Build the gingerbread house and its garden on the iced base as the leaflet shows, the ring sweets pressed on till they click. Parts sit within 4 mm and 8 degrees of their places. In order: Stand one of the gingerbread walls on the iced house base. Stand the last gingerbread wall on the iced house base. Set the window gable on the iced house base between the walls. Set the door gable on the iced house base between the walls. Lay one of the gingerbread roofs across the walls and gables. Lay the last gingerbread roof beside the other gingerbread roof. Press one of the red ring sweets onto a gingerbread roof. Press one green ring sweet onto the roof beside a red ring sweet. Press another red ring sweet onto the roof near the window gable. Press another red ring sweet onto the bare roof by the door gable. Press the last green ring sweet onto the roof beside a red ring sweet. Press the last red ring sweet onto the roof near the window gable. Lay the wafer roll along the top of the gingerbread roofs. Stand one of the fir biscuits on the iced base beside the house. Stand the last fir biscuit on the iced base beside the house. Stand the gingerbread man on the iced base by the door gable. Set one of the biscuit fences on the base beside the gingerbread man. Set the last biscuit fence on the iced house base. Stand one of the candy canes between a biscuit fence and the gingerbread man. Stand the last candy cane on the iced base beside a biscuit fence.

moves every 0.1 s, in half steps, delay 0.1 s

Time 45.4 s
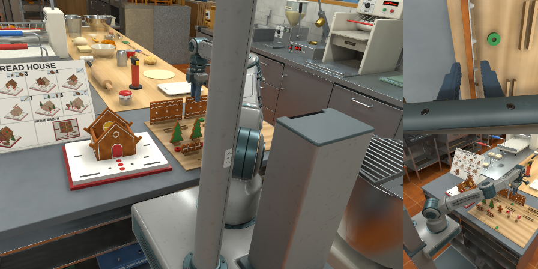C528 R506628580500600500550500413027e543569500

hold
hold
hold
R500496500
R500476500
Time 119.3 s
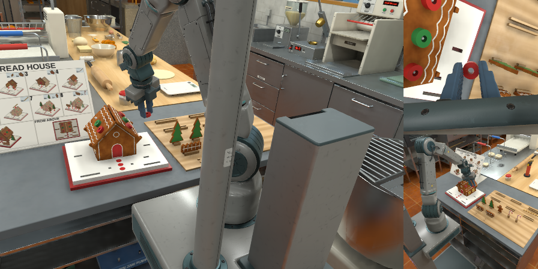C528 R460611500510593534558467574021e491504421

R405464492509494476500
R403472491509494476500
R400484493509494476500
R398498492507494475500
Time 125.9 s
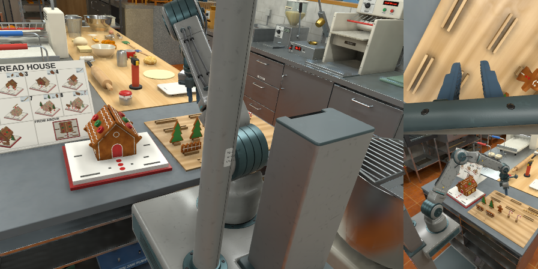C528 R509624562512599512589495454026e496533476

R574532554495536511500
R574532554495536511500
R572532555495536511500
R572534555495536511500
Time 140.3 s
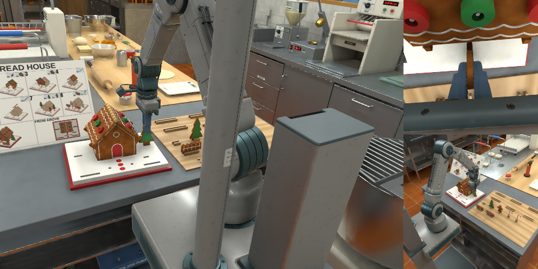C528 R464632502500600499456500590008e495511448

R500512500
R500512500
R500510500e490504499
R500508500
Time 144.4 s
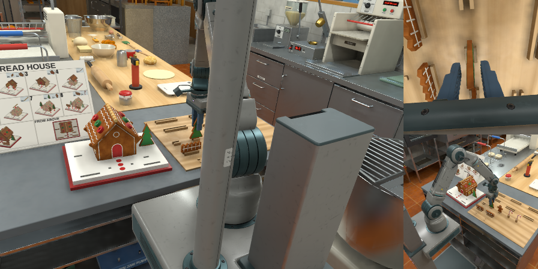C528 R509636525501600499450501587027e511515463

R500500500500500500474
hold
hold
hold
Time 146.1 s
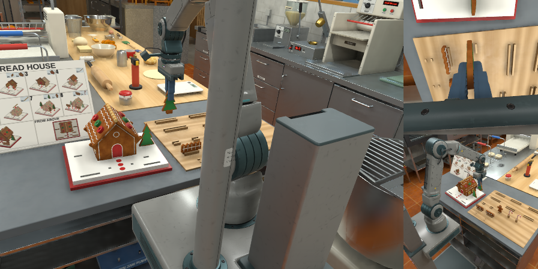C528 R478599507501600500452500588008e511501435

R405466455498502501500
R402470456e473500484
R400474455
R400480455
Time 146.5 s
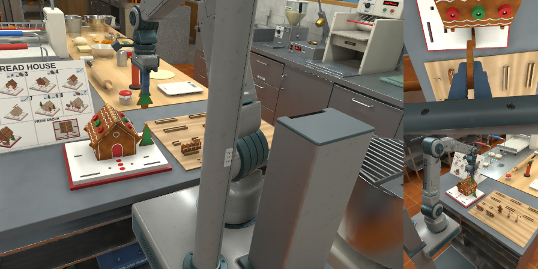C528 R457593497501600499453501588008e506501432

R400486455500502500500
R398490457
R398498457
R398506457
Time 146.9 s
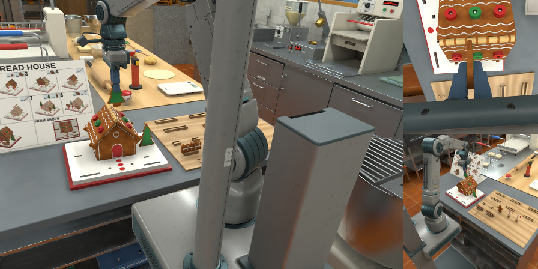C528 R436591488501600500454501589008e497504432

R399516459499502502500
R401526460
R408544464
R420562467
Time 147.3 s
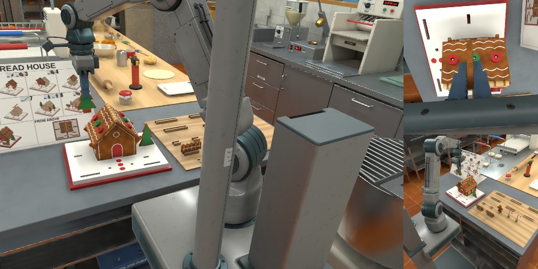C528 R415596480501600499455501589008e485510434

R442582478501502502500
R468596489e453534505
R496602499
R515602504500502500500
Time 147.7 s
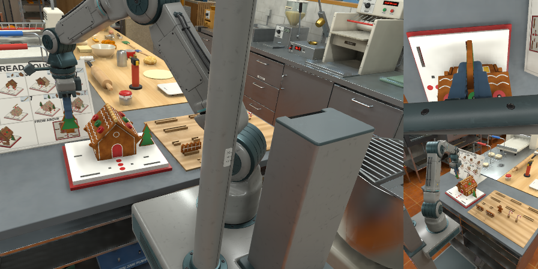C528 R407616477500600500455500589008e475518436

R519584507
R513560506
R506532502
hold
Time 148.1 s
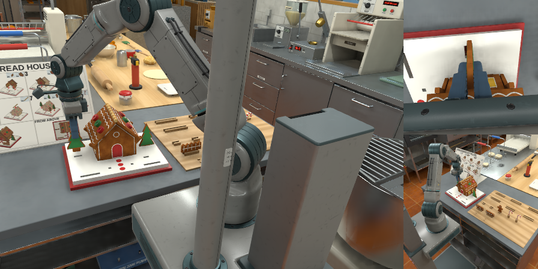C528 R410629478500600500456500590008e472521439

hold
R500498500
hold
R501500498
R504502493
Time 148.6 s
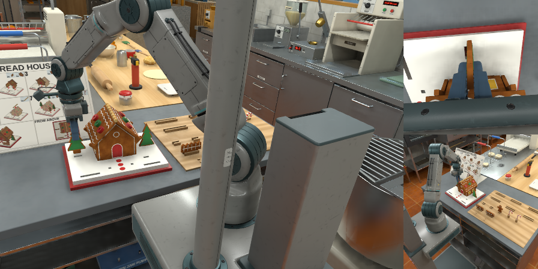C528 R410629478500600500456500590008e472521439

R505504491
R504506493
R503508497
R502510499
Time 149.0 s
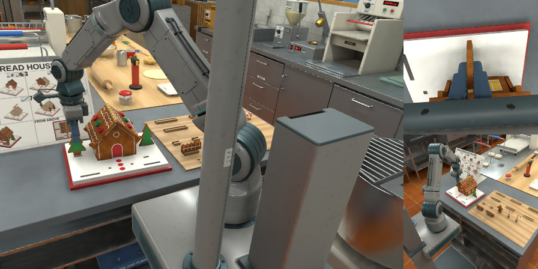C528 R411631477500600500456500590008e472521438

R501512498
R500512500
R500512500
R500512500
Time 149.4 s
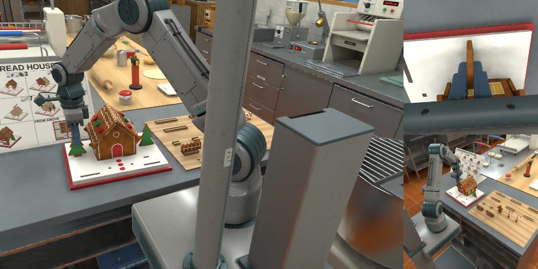C528 R411633476500600500456500590008e471522439

R500512500
R500508500
R500504500
hold
hold
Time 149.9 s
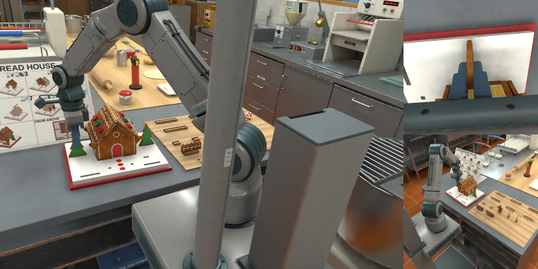C528 R411635476500600500456500590008e470523439

R500500500
hold
hold
hold
R500500500500500500513
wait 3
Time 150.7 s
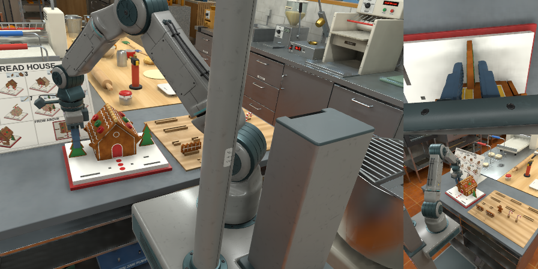C528 R411635476500600500456500590021e470523439

R500492500
R500470500
R502442501
R509412505
R524398511499500502500
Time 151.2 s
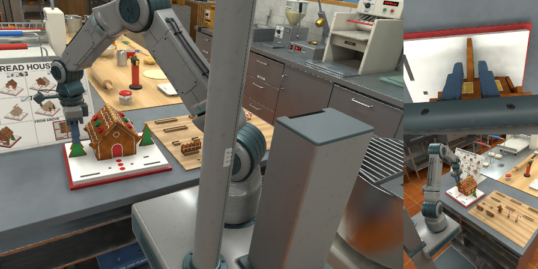C528 R411626477500600500456500590021e475518437

R547404524499498504500
R569422536498498501506
R585444545498498501500
R594460549
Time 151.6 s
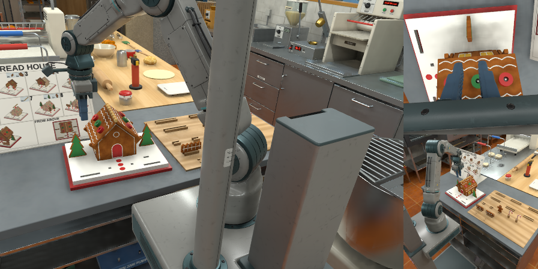C528 R422608482498600499455500589027e488509436

R602474551499498502500
R603484554497498503500
R603494554
R601498553499500502500
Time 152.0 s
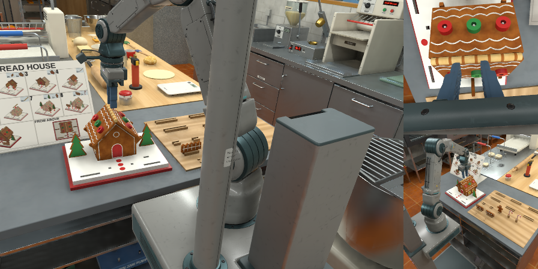C528 R443603493496600498454500589027e501504437

R601502553499498502500
R603506554499498504500
R603510554e525498513
R603512554498500501500
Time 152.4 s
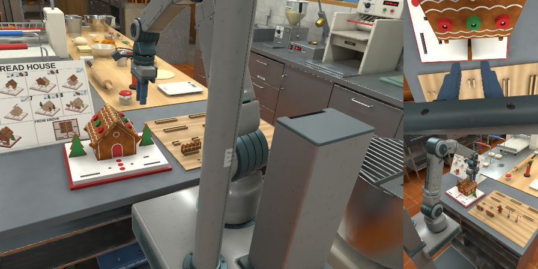C528 R465604504494600497453500588027e508503439

R601514553498498501500
R603516554499498502500
R602518551499498504500
R600520551
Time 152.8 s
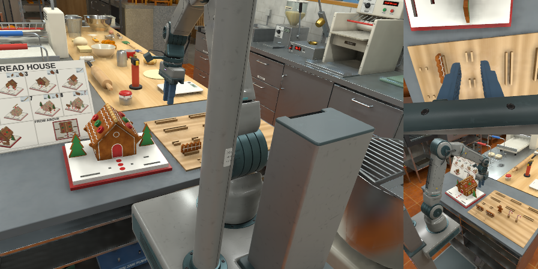C528 R487607515492600495452500588027e513504445

R601524553499500502500
R601528553499500502500
R600530551499498504500
R596534550
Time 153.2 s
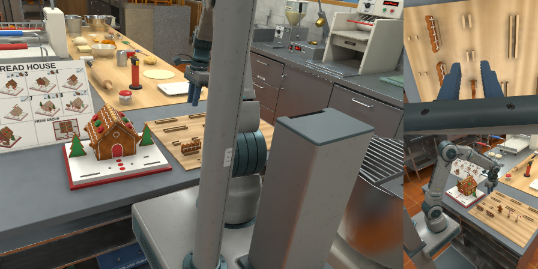C528 R508612525490599494452500588027e519508455

R592542549499498502500
R582546542e522536556
R556544528
R529536514500500500500
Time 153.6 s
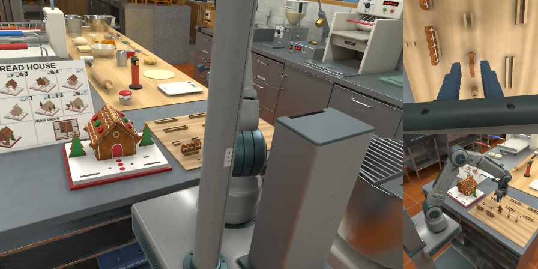C528 R527621535488599493451500587027e524515466

R511520505
hold
hold
hold
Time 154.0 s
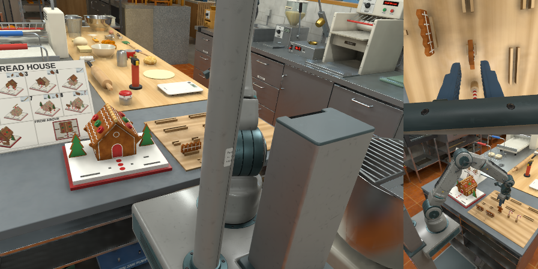C528 R529625536488599493451500587027e525516468

hold
R496524499
R492546498
R493550496
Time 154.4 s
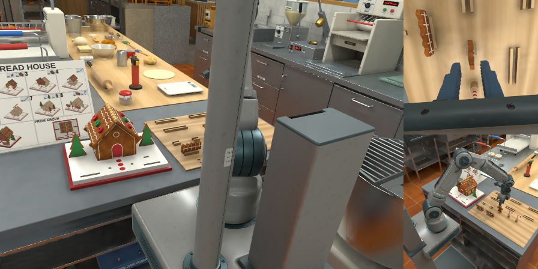C528 R528628535488599493451500587027e525518470

R495538496
R497520497
R498508499
hold
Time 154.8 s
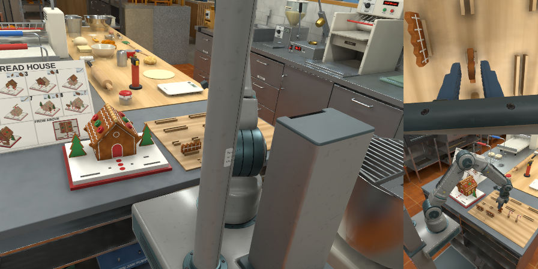C528 R527634535488599493451500587027e525520472

R500500500500500500474
hold
hold
hold
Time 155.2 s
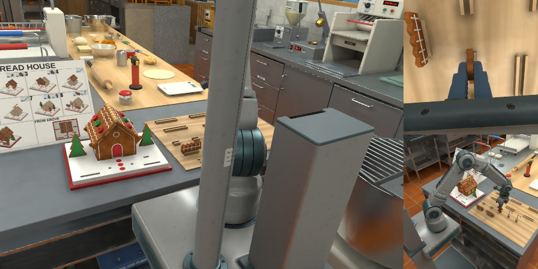C528 R527635535488599493451500587008e525520472

R500496500
R500476500
R495452495
R474438474
R449440451500502500500
